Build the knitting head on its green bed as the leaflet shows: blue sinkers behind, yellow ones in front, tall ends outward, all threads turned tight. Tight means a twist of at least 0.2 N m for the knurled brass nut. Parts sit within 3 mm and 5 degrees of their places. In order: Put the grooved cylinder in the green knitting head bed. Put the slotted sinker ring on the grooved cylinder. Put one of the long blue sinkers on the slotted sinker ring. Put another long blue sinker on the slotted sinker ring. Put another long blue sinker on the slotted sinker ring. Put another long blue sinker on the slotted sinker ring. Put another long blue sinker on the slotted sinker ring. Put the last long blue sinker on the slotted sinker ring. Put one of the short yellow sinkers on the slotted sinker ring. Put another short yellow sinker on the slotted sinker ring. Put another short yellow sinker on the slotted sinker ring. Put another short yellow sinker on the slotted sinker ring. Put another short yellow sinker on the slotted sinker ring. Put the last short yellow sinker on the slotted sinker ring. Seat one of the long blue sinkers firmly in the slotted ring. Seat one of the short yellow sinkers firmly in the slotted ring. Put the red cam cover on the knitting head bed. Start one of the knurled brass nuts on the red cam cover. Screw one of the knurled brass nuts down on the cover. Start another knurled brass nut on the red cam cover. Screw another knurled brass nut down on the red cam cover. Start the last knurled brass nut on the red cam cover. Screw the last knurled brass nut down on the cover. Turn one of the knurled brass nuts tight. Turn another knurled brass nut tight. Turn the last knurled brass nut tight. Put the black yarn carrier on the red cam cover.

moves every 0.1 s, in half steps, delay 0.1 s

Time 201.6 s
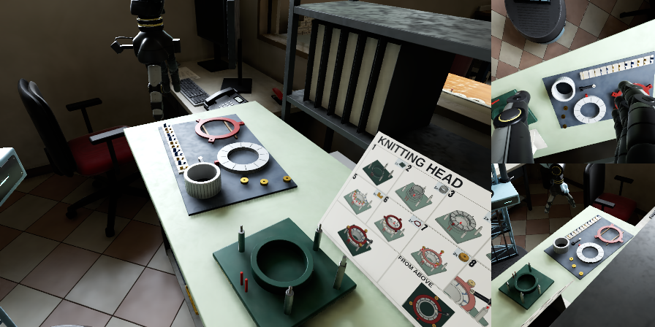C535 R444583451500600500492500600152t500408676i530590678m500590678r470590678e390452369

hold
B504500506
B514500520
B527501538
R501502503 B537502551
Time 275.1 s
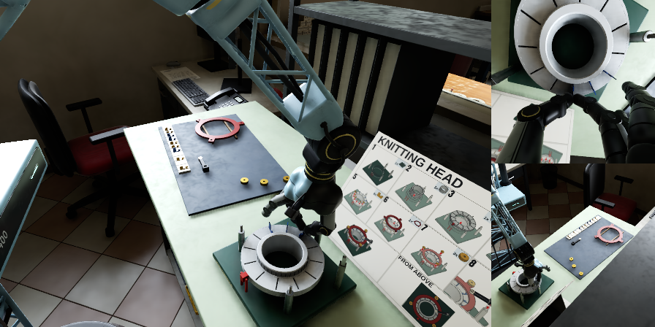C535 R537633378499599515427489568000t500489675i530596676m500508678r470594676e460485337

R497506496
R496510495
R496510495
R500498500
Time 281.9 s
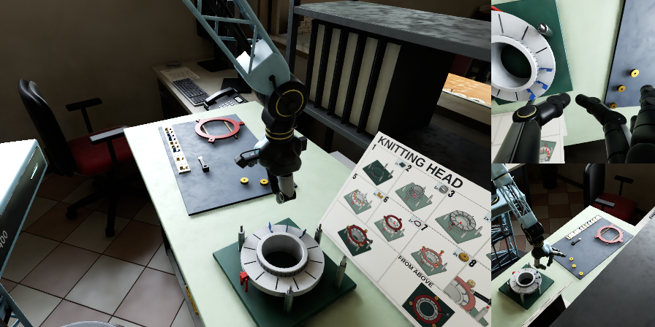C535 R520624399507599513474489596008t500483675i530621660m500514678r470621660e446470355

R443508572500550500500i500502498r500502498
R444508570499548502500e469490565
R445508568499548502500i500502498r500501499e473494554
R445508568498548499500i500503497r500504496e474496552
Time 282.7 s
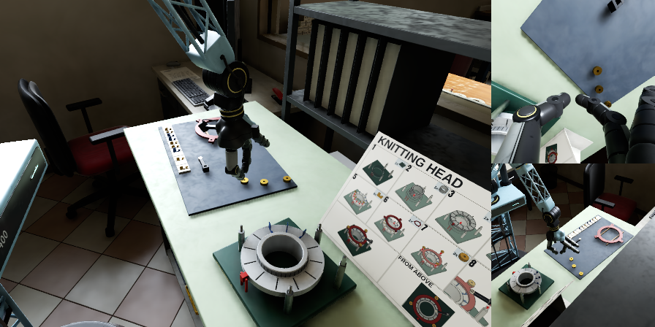C535 R498627428513599505543489590008t500483675i530622659m500514678r470624658e433466381

R444508570500548500500i500504496e475506555
R444508570500550500500e479508552
R445510568499550502500e478510554
R443510572499552502500e467512564
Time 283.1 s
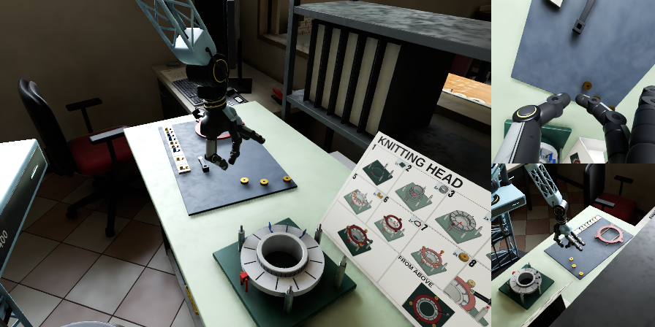C535 R487629442514599500571490570008t500483675i530622659m500514678r470625657e427467392

R444508574500552500500e457514570
R439508579500554500500
R436510581500558500500
R432512588500564500500
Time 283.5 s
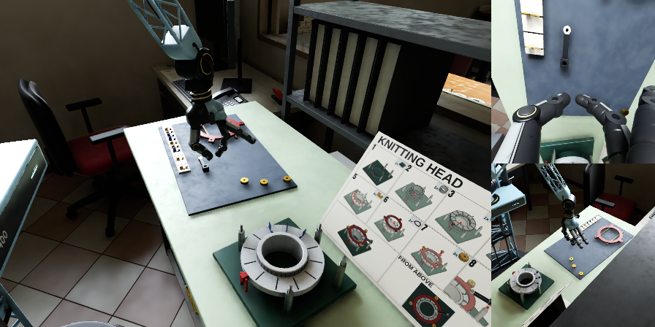C535 R475631457513599495592490538008t500483675i530622659m500514678r470625657e420470406

R424512598500570500500
R420512602500574500500
R417512607500574500500
R417514607500576500500
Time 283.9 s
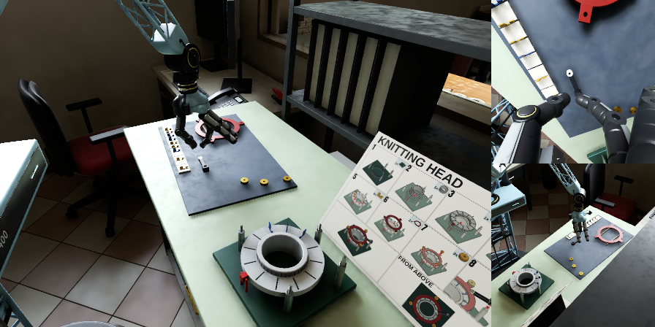C535 R459633477508599489599490488008t500483675i530622659m500514678r470625657e408476423

R418514606500576500500
R418514606500576500500
R416514605502576501500
R419514604502574501500
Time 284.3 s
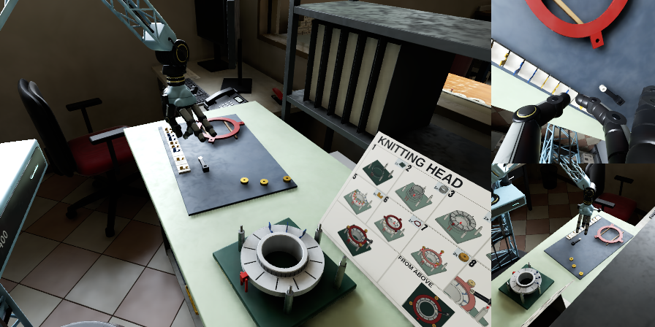C535 R442636499501599486578490439008t500483675i530622659m500514678r470625657e395485438

R427512593502568501500
R438510578502558501500
R458516552502540501500
R477520531502522501500
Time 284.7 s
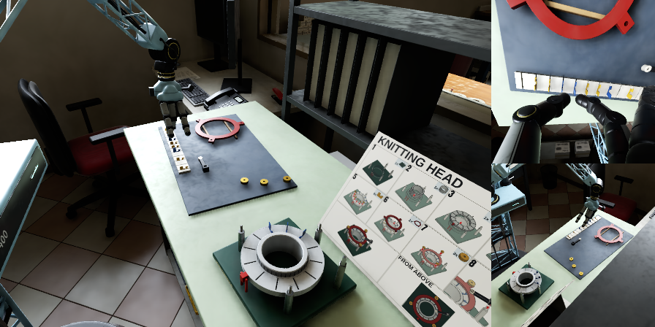C535 R427639517495599487543491410008t500483675i530622659m500514678r470625657e386495448

R492516511
R498506504502502501500
hold
hold
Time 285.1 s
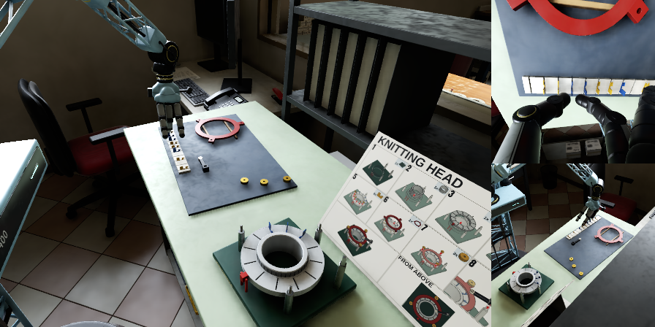C535 R425641520494599488537491408008t500483675i530622659m500514678r470625657e384499451

hold
hold
R501510498
R501522498
R498530499
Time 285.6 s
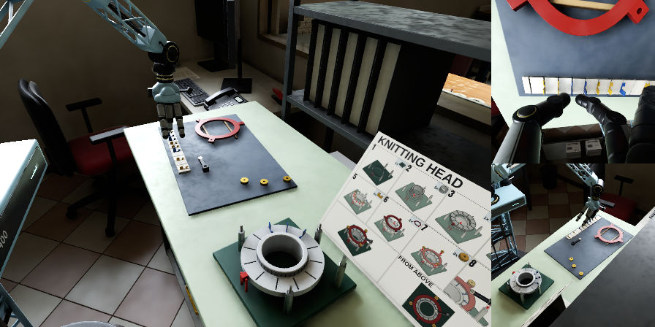C535 R426642520494599488537491408008t500483675i530622659m500514678r470625657e385499451

R498526499501500498500
R498514499
hold
R500500500
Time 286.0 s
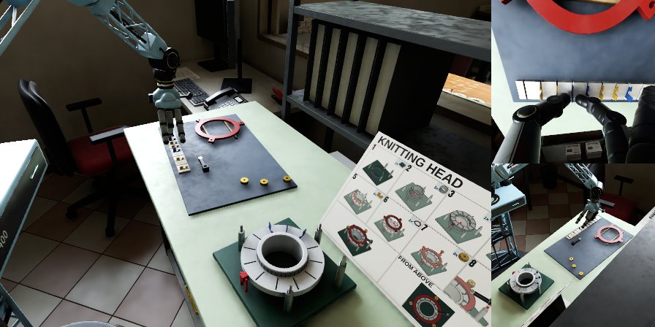C535 R425647520494599488537491408008t500483675i530622659m500514678r470625657e385502452

hold
Rt500501500i500502498
Rt500504500m500496500
hold
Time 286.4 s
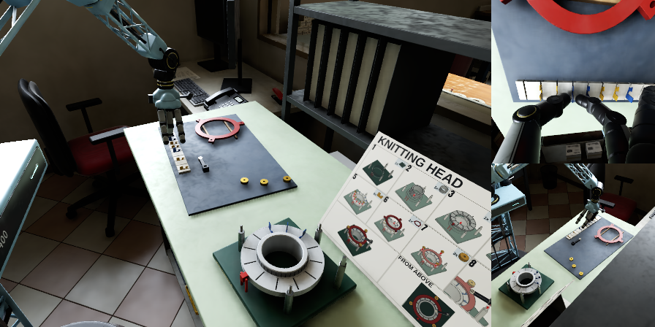C535 R425647520494599488537491408008t500483675i530622659m500514678r470625657e385502452

Rt500504500i500503497
Rt500504500m500496500
Rt500504500m500496500
Rt500499500m500499500
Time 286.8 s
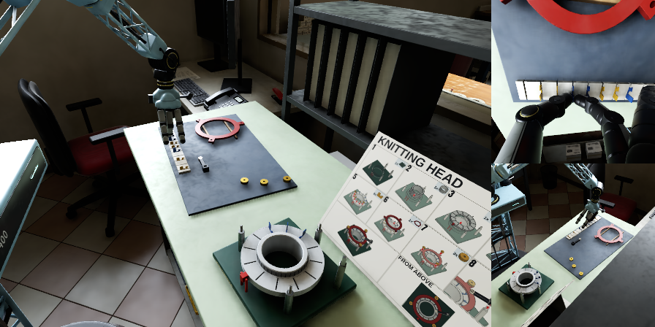C535 R425647520494599488537491408000t500487676i530621661m500511678r470625657e385502452

Rt500503498i500503497m500494497r500498502
Rt500507497i500499501m500488494r500493506
Rt500511495i500495504m500484492
R500496500i500493506r500493506
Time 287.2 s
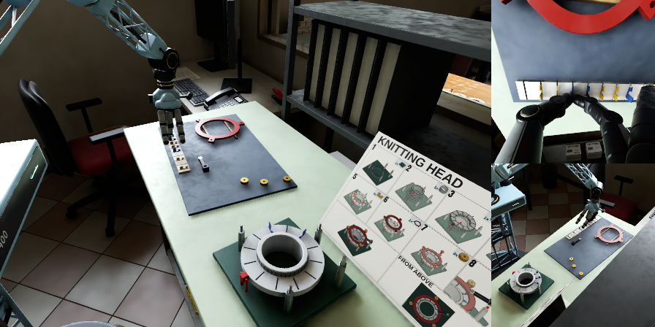C535 R425647520494599488537491408000t500488675i530620662m500509677r470623659e385502452

R500478500i500492506r500492506
R501456498i500493505r500492506
R504440493500498500500r500492506
R511434483498492499500i500499501r500492505
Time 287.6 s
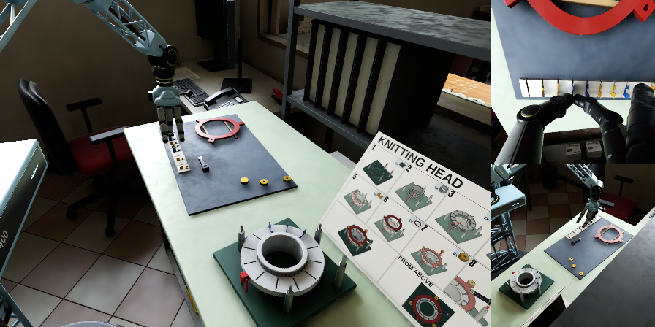C535 R425643520494599489537491408000t500489675i530610669m500509677r470613666e384499451

R536442454498474499500
R561454421497454501500
R580470398499442502500r500496502
R583482393500438500500r500494503
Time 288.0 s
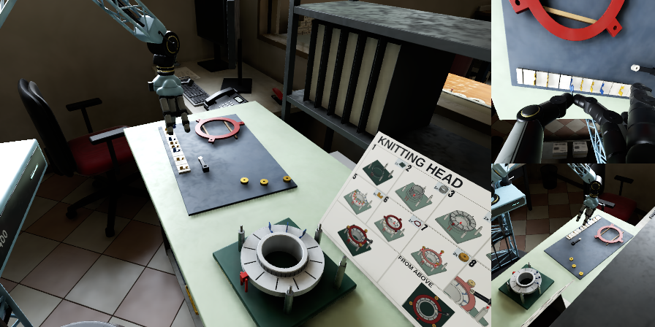C535 R432632511497599487553491416000t500489675i530608670m500509677r470605671e386489443

R582488390498438499500
R582488390498436499500i500499500r500495502
R585488389498436499500r500496502
R585488389498438499500i500498501r500496502
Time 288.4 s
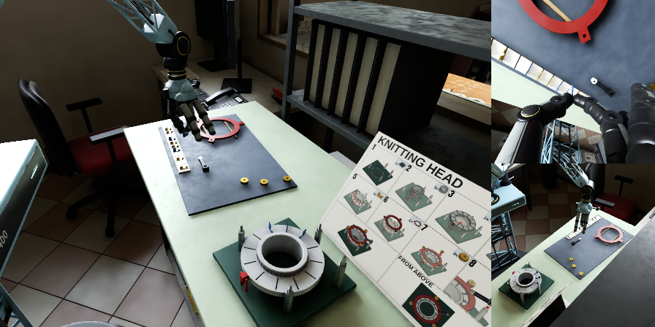C535 R449629489503599487584491447000t500489675i530608670m500509677r470599674e397479431

R584488391498438499500i500495503r500496502
R584488391498438499500i500494504
R581490392500438500500e559468420
R580490393500440500500
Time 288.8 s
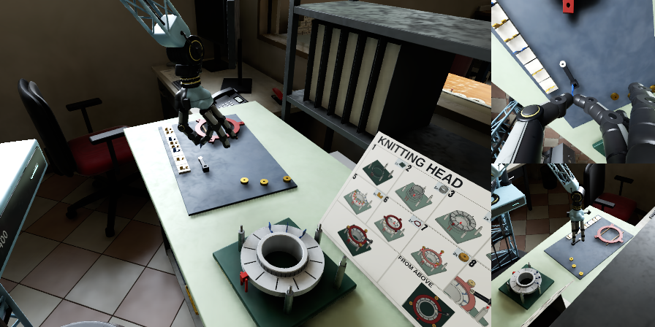C535 R466626467509599489599490489000t500489675i530604673m500509677r470595676e407471417

R578488399500442500500i500501499
R572490405498446499500
R569490410498450499500
R565492414500454500500i500498501
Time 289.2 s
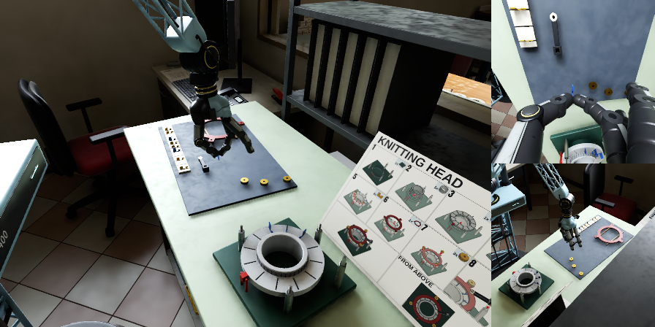C535 R482624446512599494595490530000t500489675i530602674m500509677r470594677e418466401

R562492420500456500500
R559492420500456500500e533492434
R561492421501456498500e525494445
R562492420500456500500e521496452
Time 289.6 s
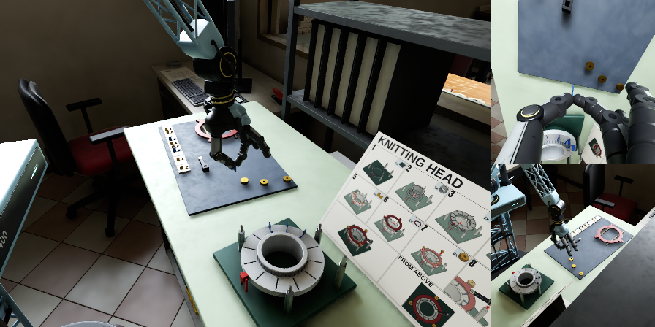C535 R495623429514599498580490559000t500489675i530601674m500509677r470594677e427464387

R562492420500456500500e521498457
R561492421500454500500e524500456
R561492421501454498500e524502456
R562492420501454498500e526504455
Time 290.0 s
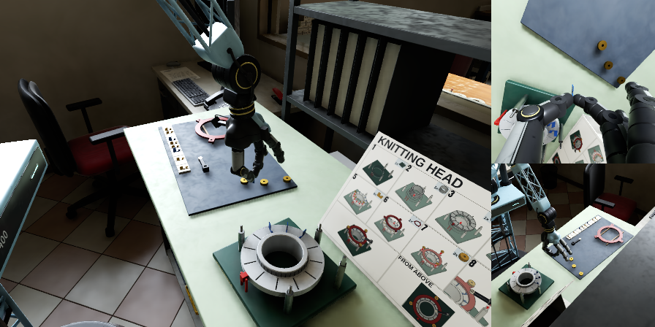C535 R507621413514599503557490581000t500489675i530600674m500509677r470594677e431464377

R562492420500456500500e528508456
R561492421500456500500e530512453
R560492423500456500500e534514441
R560492423500456500500e536516429
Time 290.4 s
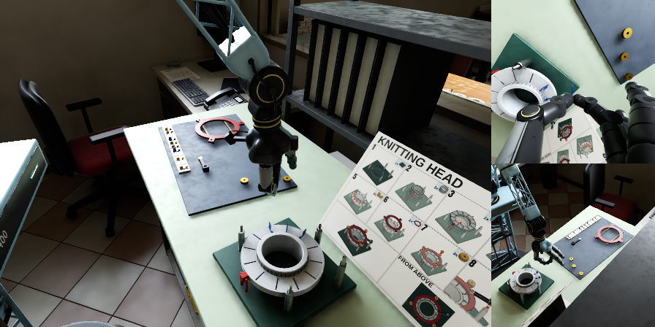C535 R520619397512599507529489595000t500489675i530600674m500509677r470594677e437465368

R562492422501454498500e539520423
R565496417501452498500
R566500415500452500500
R558526427500458500500
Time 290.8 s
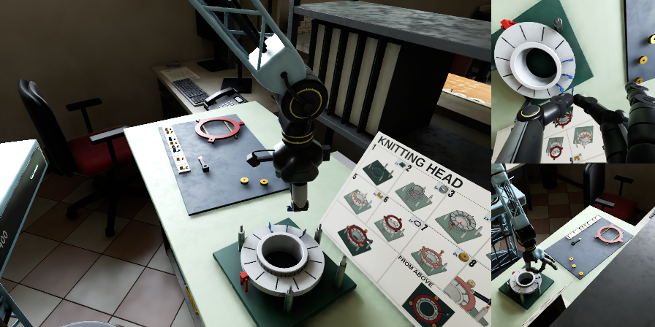C535 R532618381510599511496489599000t500489675i530600674m500509677r470594677e445469353

R545554442500468500500
R524564468501482498500
R509550487501492498500
R500528500
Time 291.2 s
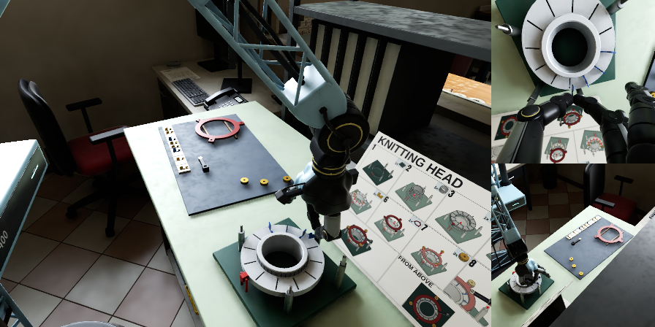C535 R542627369506599513473489596000t500489675i530600674m500509677r470594677e455478341

hold
hold
hold
hold
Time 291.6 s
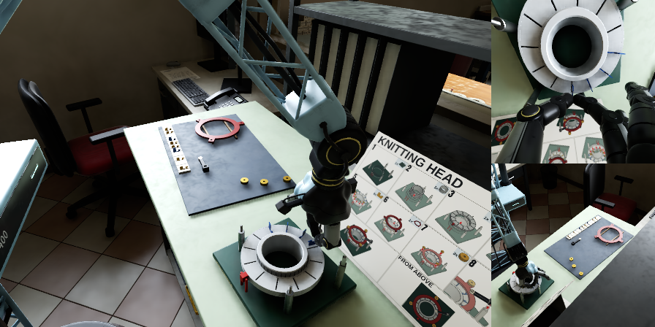C535 R542630369507599514472489595000t500489675i530600674m500509677r470594677e457480341

R501504498
R499508497
R499510497
R500508500
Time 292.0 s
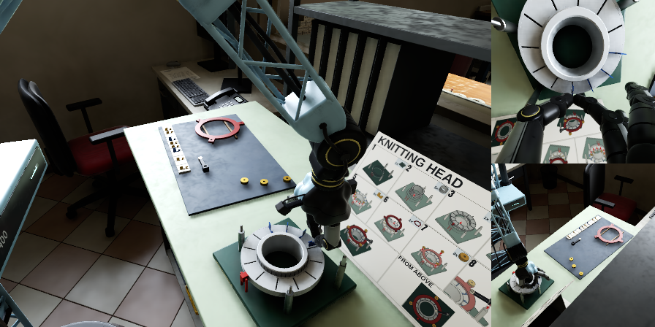C535 R542631368507599514472489595000t500489675i530600674m500509677r470594677e457481341

R500506500
R500506500
R500508500
R500510500
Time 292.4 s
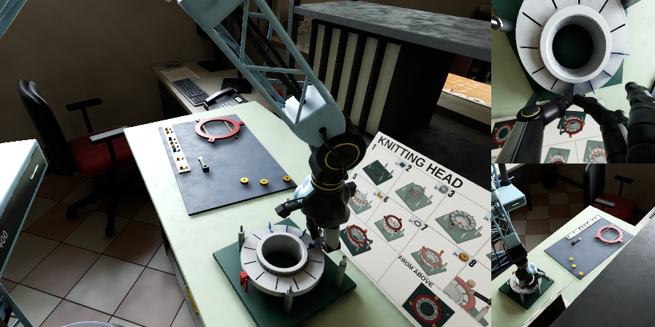C535 R542633368507599514472489595000t500489675i530600674m500509677r470594677e458481341

R498510499
R498510499
hold
hold
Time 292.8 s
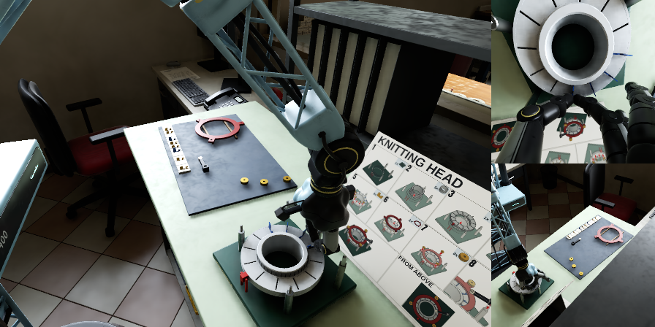C535 R542635368507599514472489595000t500489675i530600674m500509677r470594677e459482341

R500500500
hold
Rt500506497m500491496
Rt500501500m500498500
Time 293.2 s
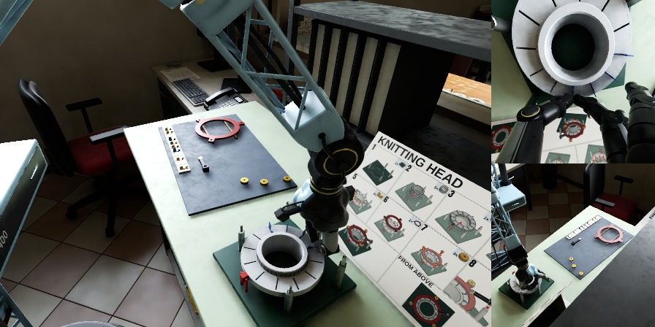C535 R542635368507599514472489595000t500489675i530600674m500509677r470594677e459483341

Rt500499500m500501500
hold
Rt500499499m500501499
Rt500499500
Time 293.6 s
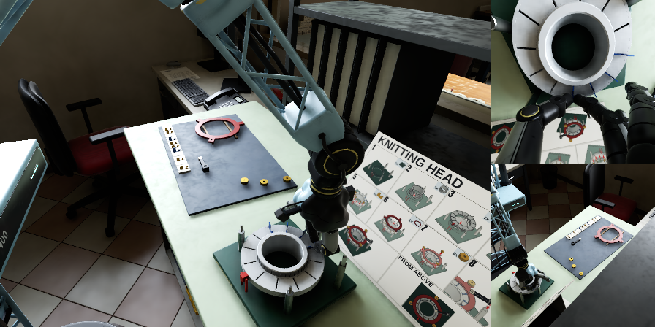C535 R542635368507599514472489595000t500488675i530600674m500510678r470594677e459483341

Rt500498500m500502500
Rt500498500
R500492500m500501500
R500472500i500511493m500501500r500514493
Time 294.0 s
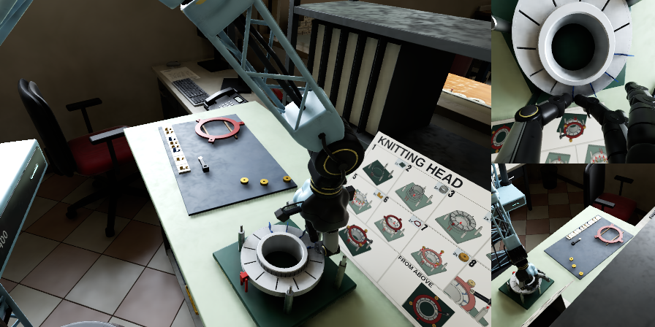C535 R542635368507599514472489595003t500486675i530600674m500512677r470594677e459483341

R496452503t500498501i500515491m500502501r500517491
R493438508500504500500i500515490r500517490
R479444525499516502500i500513490r500514490
R455466558499534502500i500510492r500512491
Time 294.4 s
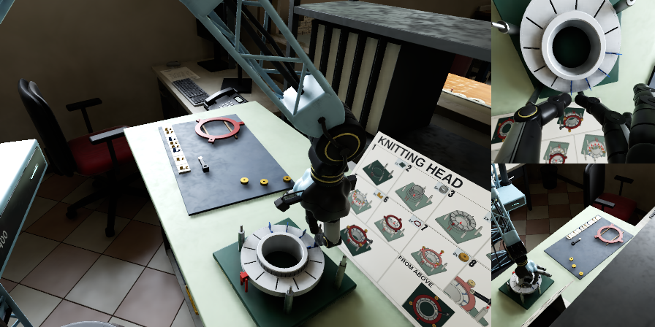C535 R541627369507599514473489596006t500485675i530613667m500513678r470609669e455478341

R435488583500548500500t500499500i500508493r500511491
R430502587500552500500i500505496
R434506580500550500500r500504496
R438510576499546502500
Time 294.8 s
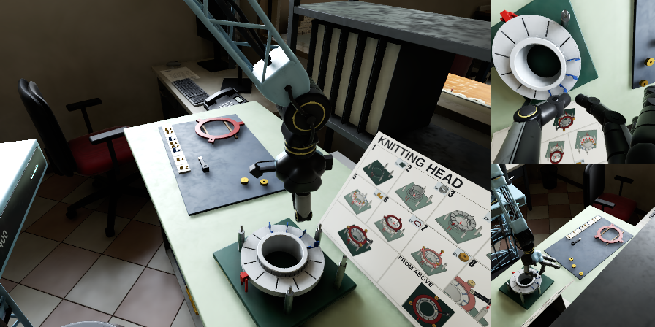C535 R530623383510599511502489599007t500484676i530623658m500514678r470622659e446470354

R439510579497546501500e466486575
R439508579497546501500r500501499e468488563
R439508576500546500500e471490555
R438510576500544500500e472494551
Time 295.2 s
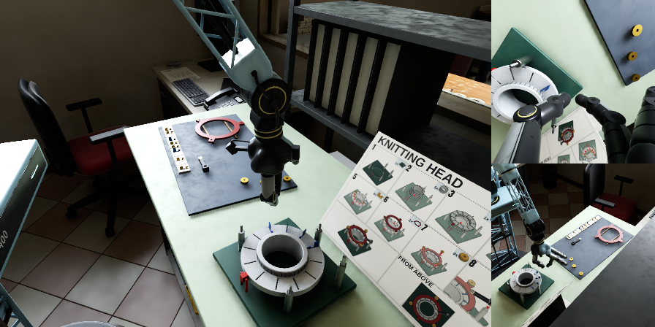C535 R518624399513599506535490593007t500483676i530624657m500514678r470624657e439467369

R440510577500544500500e474496552
R440510577499544502500e474498552
R441508575500546500500e475500550
R441510575500546500500e478504549
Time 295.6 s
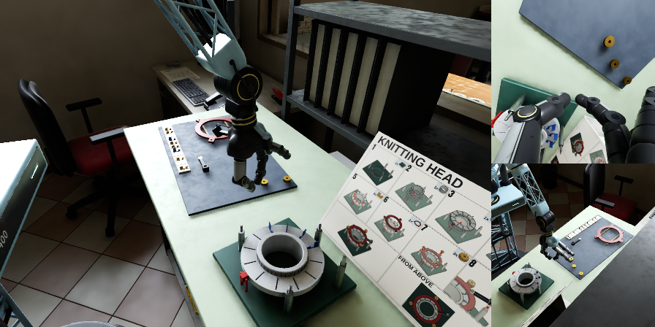C535 R506626414514599502562490578007t500483676i530624657m500514678r470624657e433466380

R440508577500546500500e479504548
R438510576499546502500e481506549
R438510578500546500500e474510556
R437510579500548500500e463512569
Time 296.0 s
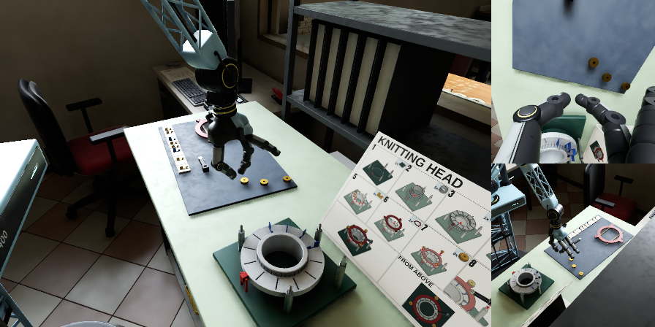C535 R494628430514599497584490553007t500483676i530624657m500514678r470624657e429467390

R435510583500548500500
R433510586500550500500
R430512592500554500500
R424512598499558502500
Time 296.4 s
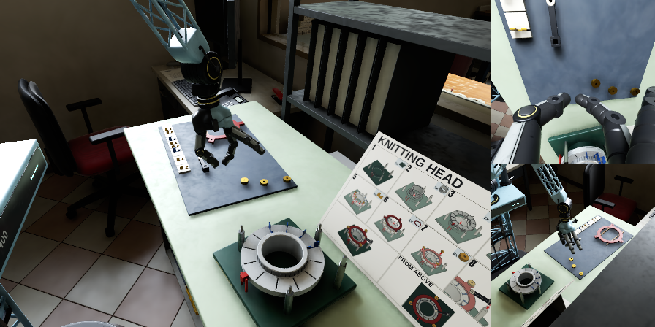C535 R480631446512599492597490521007t500483676i530624657m500514678r470624657e420469405

R421512605500562500500
R418512606500564500500
R415514606502564501500
R415514606502564501500
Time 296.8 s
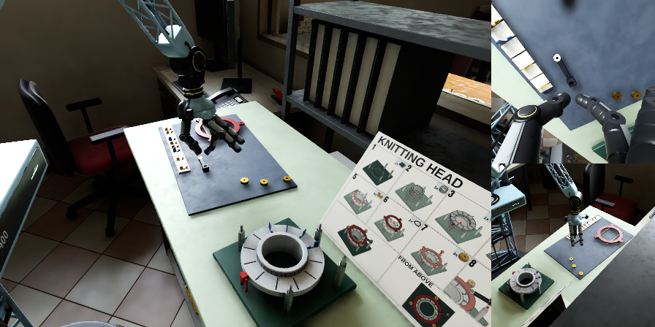C535 R464633467507599488597490478007t500483676i530624657m500514678r470624657e409475421

R416514609502564501500
R416514609500564500500
R417514607500564500500
R419514604502564501500
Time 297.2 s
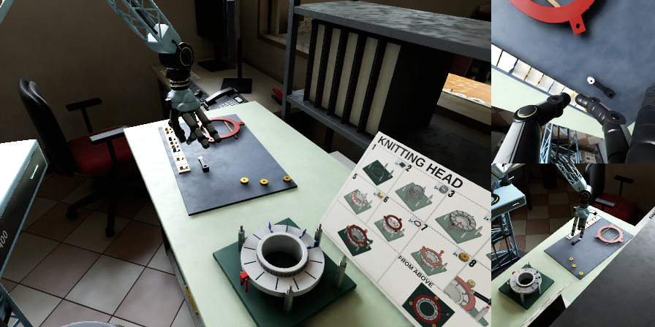C535 R447636489501599486577490437007t500483676i530624657m500514678r470624657e398483435

R425512593502558501500
R437512579502548501500
R457518554502532501500
R478520529502518501500
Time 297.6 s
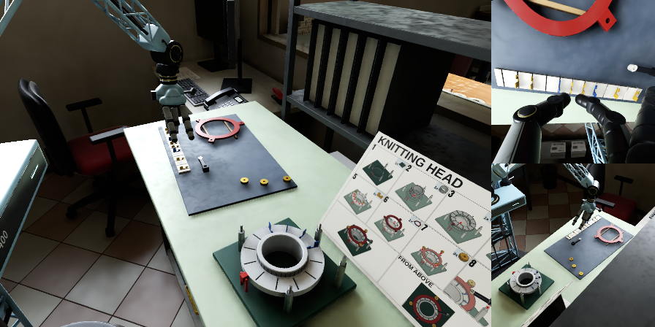C535 R431639509495599487545490411007t500483676i530624657m500514678r470624657e388492445

R493514510
hold
hold
hold
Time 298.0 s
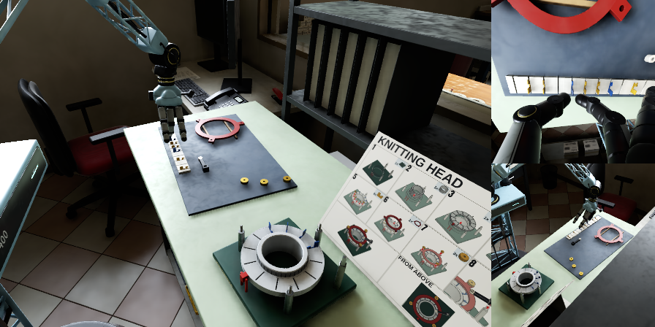C535 R428641513494599488538491408007t500483676i530624657m500514678r470624657e386495448

R500500500
hold
R500508500
R501518498
R501526498500502500500
